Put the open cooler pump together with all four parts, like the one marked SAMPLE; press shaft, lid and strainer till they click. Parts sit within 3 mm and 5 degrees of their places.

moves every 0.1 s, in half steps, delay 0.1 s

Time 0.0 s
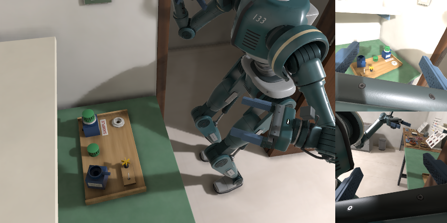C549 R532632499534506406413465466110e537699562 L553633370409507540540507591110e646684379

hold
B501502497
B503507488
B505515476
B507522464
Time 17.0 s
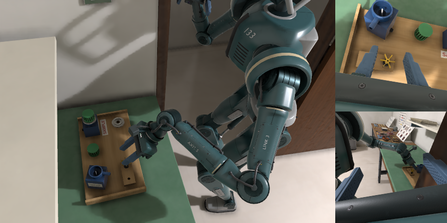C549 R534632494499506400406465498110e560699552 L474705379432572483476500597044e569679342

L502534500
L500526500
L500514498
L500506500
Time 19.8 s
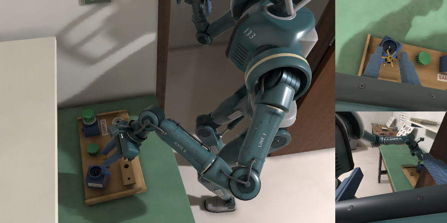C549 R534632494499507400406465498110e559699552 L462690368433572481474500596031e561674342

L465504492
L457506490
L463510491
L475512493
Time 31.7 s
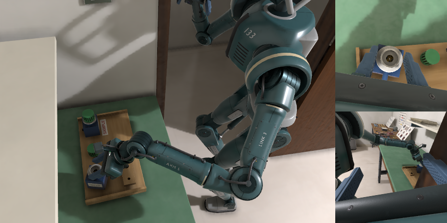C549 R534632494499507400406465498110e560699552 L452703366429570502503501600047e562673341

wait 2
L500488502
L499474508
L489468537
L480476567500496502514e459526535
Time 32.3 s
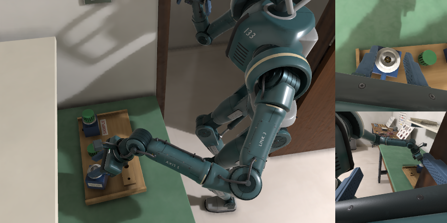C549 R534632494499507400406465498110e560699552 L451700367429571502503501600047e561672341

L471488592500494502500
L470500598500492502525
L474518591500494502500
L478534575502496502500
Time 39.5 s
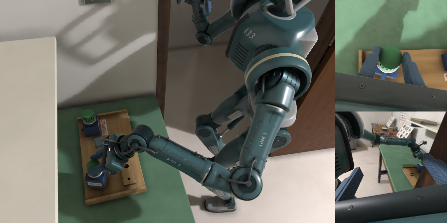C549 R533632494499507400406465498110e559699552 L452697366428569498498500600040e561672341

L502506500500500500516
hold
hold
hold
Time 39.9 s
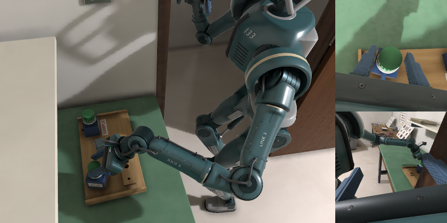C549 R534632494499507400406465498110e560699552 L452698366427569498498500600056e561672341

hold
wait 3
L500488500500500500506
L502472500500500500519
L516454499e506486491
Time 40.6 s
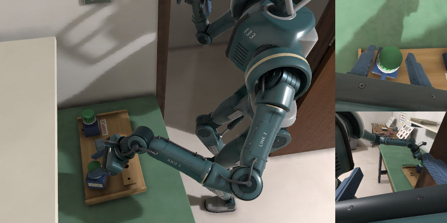C549 R533632494499507400406465498110e560699552 L452698366428569499498500600059e561672341

L537446498500500500520
L561450501
L573458501500498500513
L573468501
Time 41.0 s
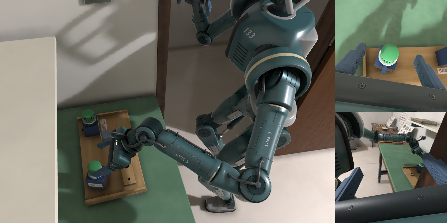C549 R533632494499506400406465498110e560699552 L460687366427569498498500600088e566667337

L563474499500500500503
L545482500
L528490501
hold
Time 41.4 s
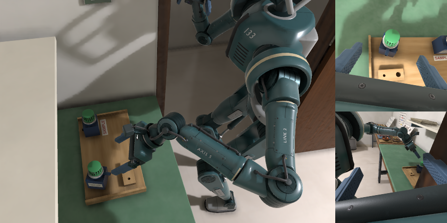C549 R534632494499506400406465498110e560699552 L473681366427568498498500600100e577653330

L504500501
hold
L500500500
hold
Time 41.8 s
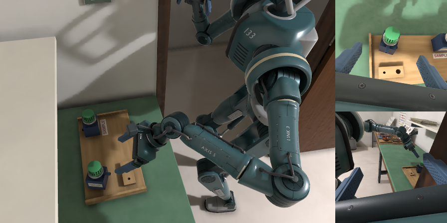C549 R533632494499506400406465498110e560699552 L474681366427569498498500600100e579650329

hold
hold
hold
hold
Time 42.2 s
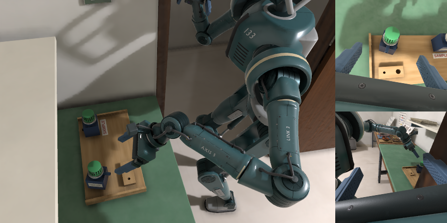C549 R534632494499507400406465498110e560699552 L474681366427569498498500600100e579650329

hold
hold
hold
hold
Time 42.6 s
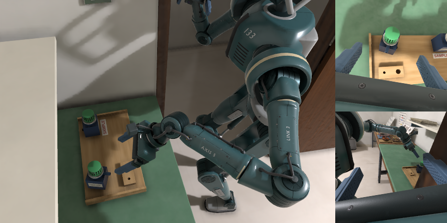C549 R534632494499507400406465498110e560699552 L474681366427569498498500600100e579650329

done
